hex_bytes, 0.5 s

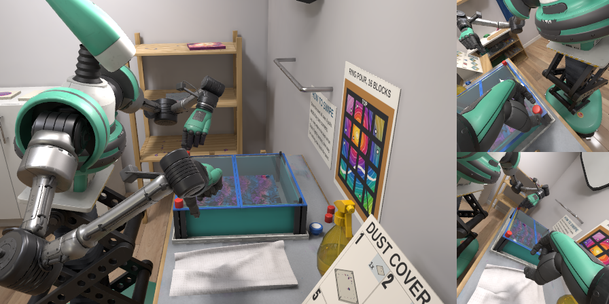R -73 419 712, 4 95 31, 13 -32 94, 17, tips 14 25 124, 15 69 125, 6 43 74, -10 40 66, -21 39 60. L -143 468 1148, -25 97 7, 23 -1 97, 14, tips 15 -27 124, 16 -67 125, 6 -44 64, -10 -41 57, -22 -41 52. Base. Camera 613, -1 39 92, 100 2 0

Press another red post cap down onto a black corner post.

800800800800800800D4580080080080080080080080080080080080080080080082C71B7C48185187FFD5C8008008007F87E68008017FD84380180282980B821832800800800
